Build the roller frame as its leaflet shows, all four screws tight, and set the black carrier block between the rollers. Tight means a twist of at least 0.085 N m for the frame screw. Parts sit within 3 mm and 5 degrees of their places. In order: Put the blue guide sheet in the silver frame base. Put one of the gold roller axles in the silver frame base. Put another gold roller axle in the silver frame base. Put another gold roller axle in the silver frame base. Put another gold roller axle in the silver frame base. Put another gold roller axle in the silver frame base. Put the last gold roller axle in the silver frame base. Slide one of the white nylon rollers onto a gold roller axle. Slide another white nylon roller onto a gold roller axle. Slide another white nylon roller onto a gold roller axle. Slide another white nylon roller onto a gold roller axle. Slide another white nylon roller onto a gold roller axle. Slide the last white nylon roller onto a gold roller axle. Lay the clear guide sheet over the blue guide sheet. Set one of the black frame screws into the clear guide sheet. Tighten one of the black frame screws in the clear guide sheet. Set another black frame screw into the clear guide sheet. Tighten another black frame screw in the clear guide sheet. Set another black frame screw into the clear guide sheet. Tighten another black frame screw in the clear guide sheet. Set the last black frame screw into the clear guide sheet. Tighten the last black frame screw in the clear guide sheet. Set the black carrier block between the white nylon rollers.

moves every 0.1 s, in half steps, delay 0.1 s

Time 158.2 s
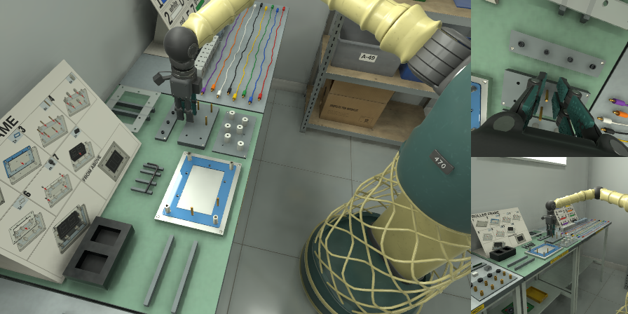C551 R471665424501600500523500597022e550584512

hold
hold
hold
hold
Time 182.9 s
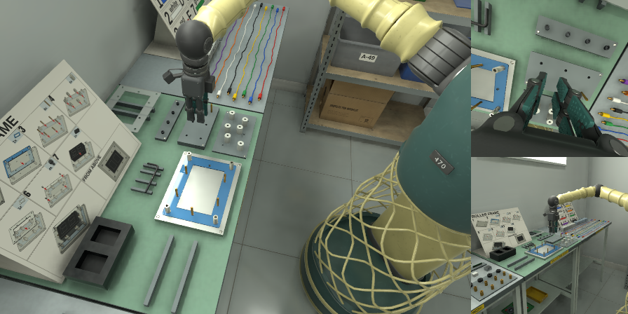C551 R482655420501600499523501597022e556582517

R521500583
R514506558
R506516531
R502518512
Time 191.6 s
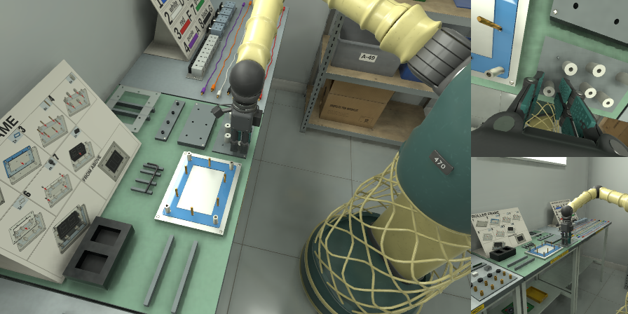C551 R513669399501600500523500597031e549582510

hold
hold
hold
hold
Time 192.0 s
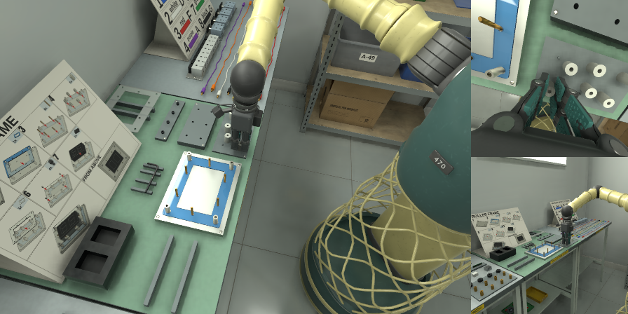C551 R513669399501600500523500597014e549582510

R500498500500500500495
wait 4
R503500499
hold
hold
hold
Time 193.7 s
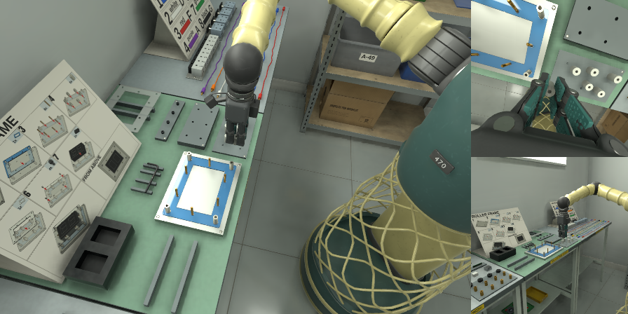C551 R507653388501600500523499597014e545574503

R453498408
R453498408
R450502404
R449502406
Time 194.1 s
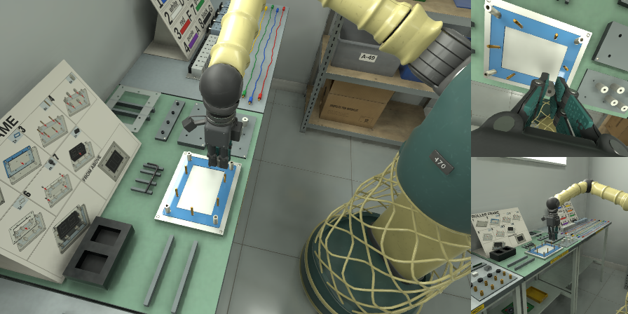C551 R495653365502600501523499597014e529568477

R451500407
R454498410
R460502422
R466506437
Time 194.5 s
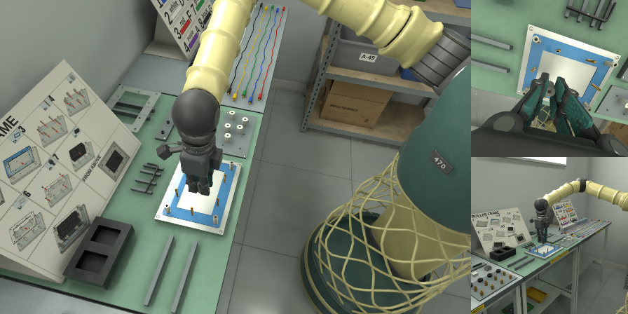C551 R485654346502600501523499597014e521567456

R479512463
R491518485
R497512497
hold
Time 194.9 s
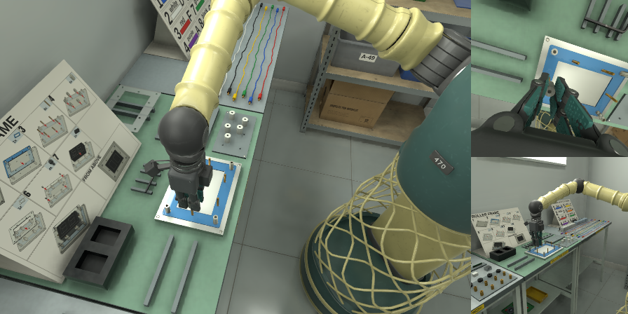C551 R482656341501600500523500597014e519568451

hold
hold
R500502500
R503506499
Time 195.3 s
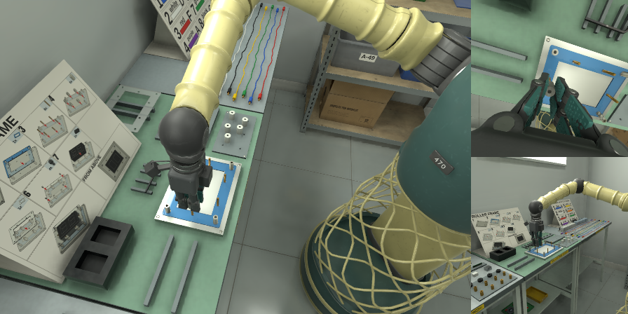C551 R482656341501600500523500597014e519568451

R503510499e497512503
R501510498
R500510500
R502510501
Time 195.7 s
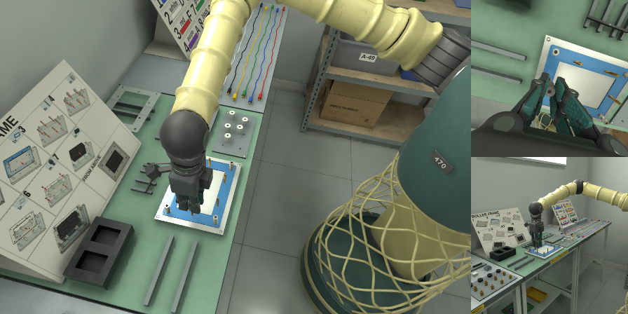C551 R482659340501600500523500597014e519570451

R502510501
R501510498
R501510498
R500510500
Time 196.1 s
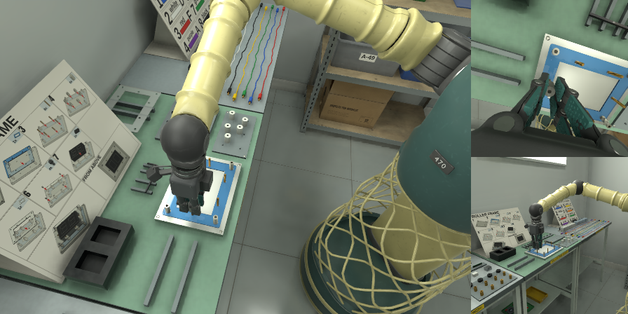C551 R482661340501600500523500597014e518571451

R500508500
R500508500
R501510498
R501510498
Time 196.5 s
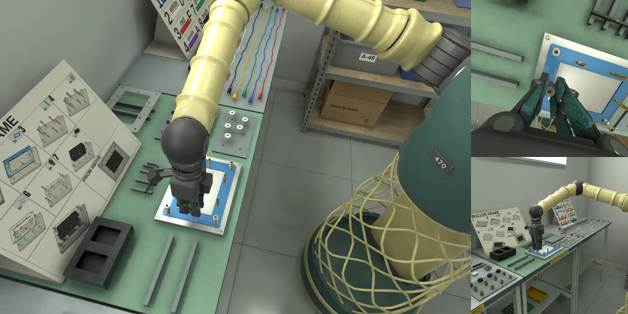C551 R482663341501600500523500597014e518572450

R500510500
R500510500
R500510500
R501508498
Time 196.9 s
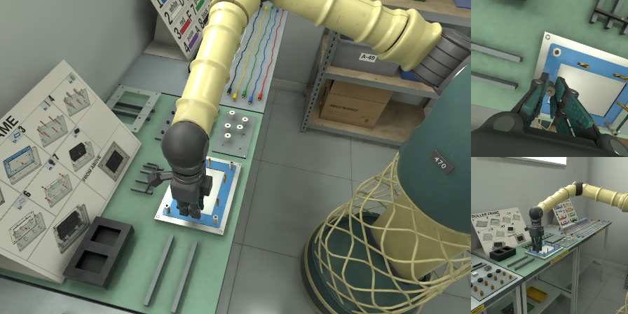C551 R482666341501600500523500597014e518573450

R503506499
hold
R500500500
hold
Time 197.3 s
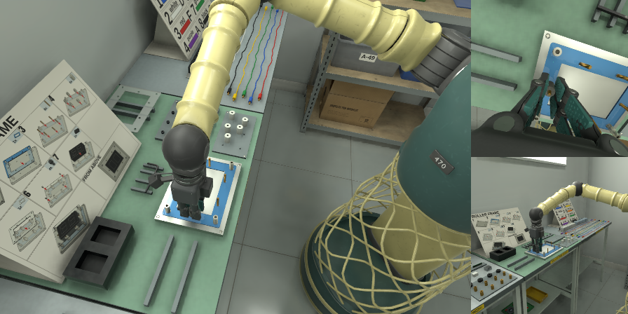C551 R482666341501600500523500597014e518574450

hold
hold
R503500499500500500517
hold
R500500500
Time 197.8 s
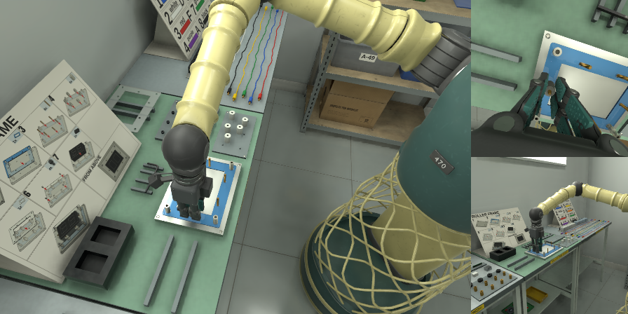C551 R482667340501600500523500597031e518574450

hold
hold
hold
R501484498
R501468503
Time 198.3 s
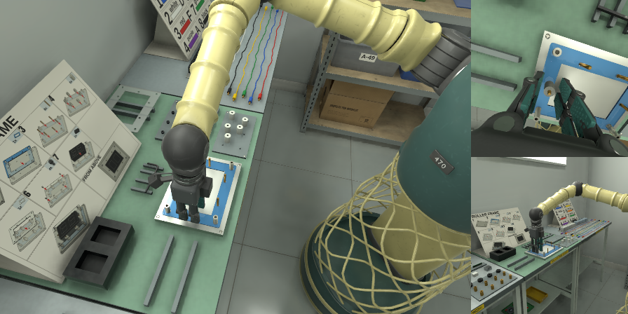C551 R482667341501600500523500597031e518574450

R506452520
R513448541
R520464570
R525488594
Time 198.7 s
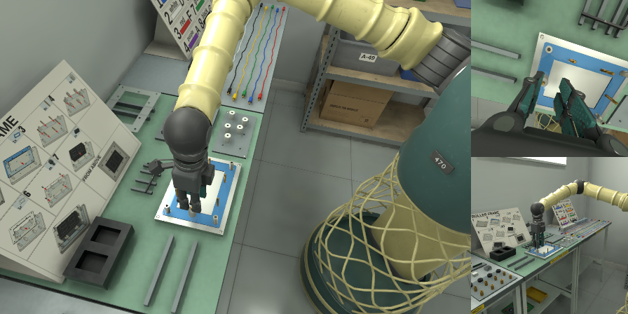C551 R484656347500600500523500597031e522569461

R527500603
R529502604
R530500602
R530500602
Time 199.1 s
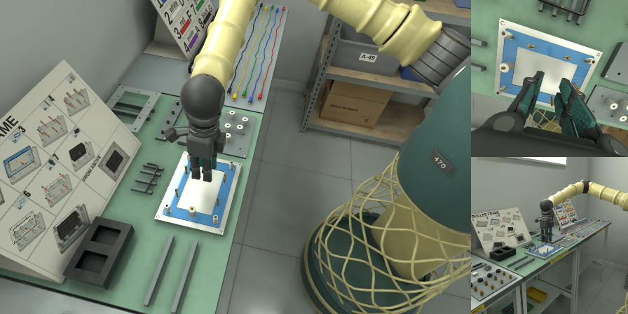C551 R490656370500600499523500597031e531570483

R527500603e554522596
R527500603e559528595
R527500603e562534592
R530500602e567534588
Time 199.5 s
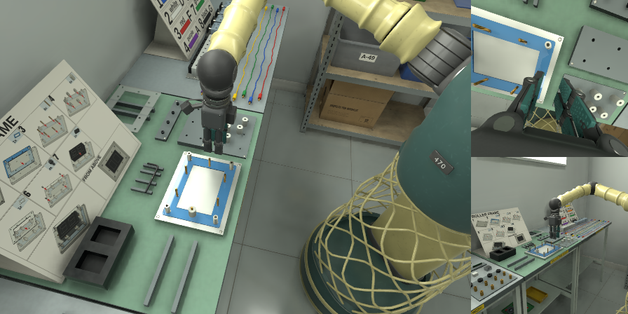C551 R495656390500600499523501597031e541574499

R530502602
R527500603
R527500603
R528502597
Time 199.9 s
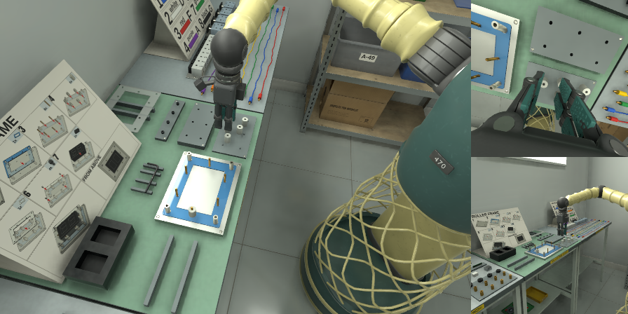C551 R502656413500600499523501597031e557583519

R523514582
R518526560
R508530532
R503526512
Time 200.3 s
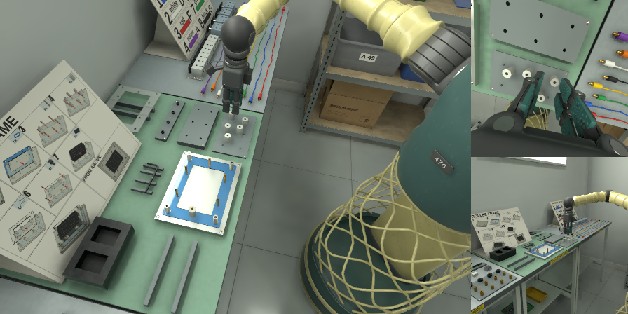C551 R507659431501600499523501597031e572593531

R501514503
R501504498
hold
hold
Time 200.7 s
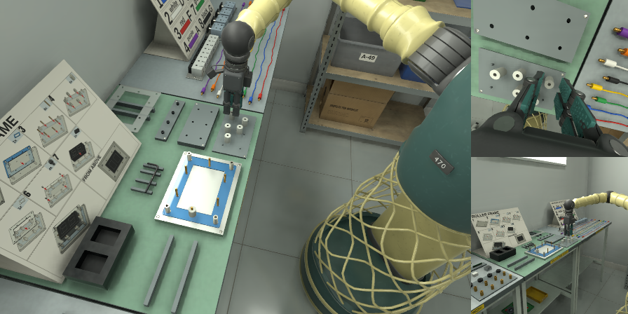C551 R507663432501600500523500597031e573594532

R498514499
R498528499
R501530498
R501522498
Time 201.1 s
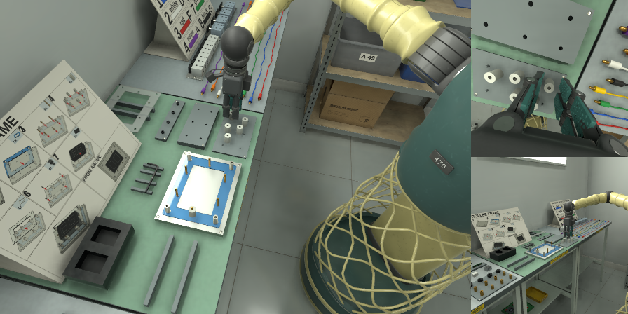C551 R507667432501600500523500597031e573594532

R503512499
hold
R500500500
R500498500500500500478
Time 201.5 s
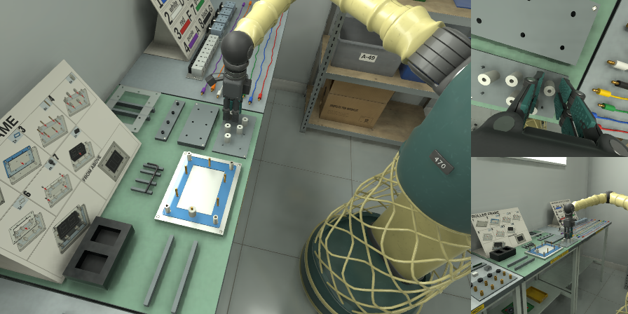C551 R507669432501600500523500597031e573595531

hold
hold
R501500498
hold
R501500498500500500495
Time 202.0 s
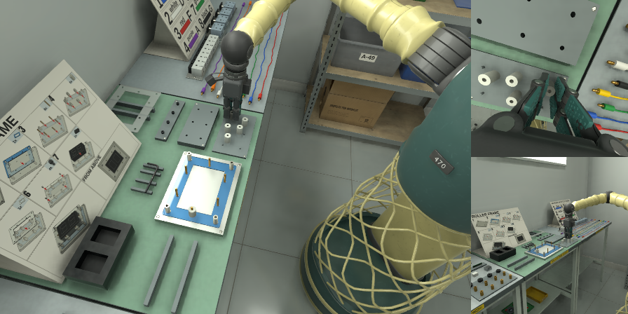C551 R507669432501600500523500597014e573595531

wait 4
R500486500
R500468500
R501444498
R498428490
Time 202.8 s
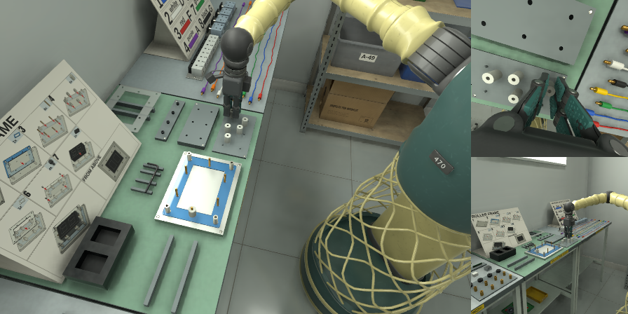C551 R507664432501600500523500597014e573594532

R484440462
R469464430
R460486411e422452438
R459496408
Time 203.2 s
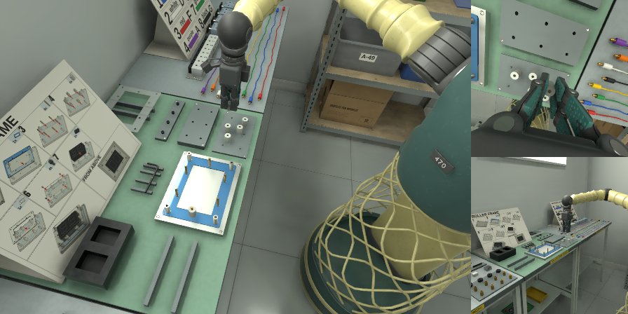C551 R502653422501600500523499597014e561584522

R460498406
R458498406
R458500406
R458498406
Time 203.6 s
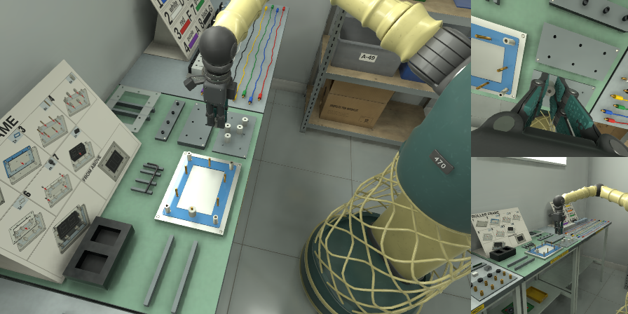C551 R493653401502600501523499597014e545575504

R457498407
R458500406
R458500406
R458500406e451494411
